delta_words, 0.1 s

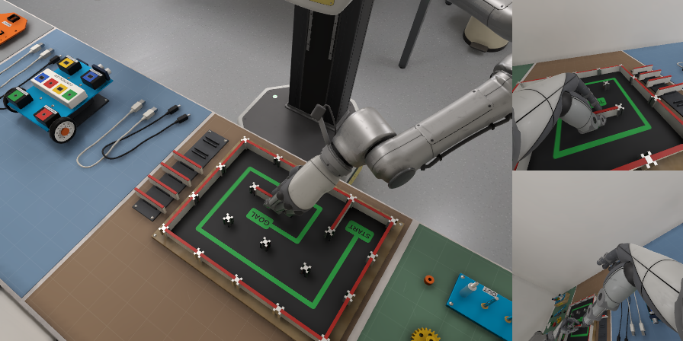R -375 396 752, 71 19 -68, -70 10 -71, 104, tips 9 -10 133, 25 112 135, 7 113 135, -11 113 131. L 20 708 417, -45 86 25, 55 4 84, 3, tips 16 -38 134, 17 -64 135, 7 -49 69, -11 -46 61. Base. Camera 739, -2 82 56, 100 2 0

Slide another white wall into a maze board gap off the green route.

R right 0 L right 0 open 4t499503500i499496500m500501505r500501506 B500500500
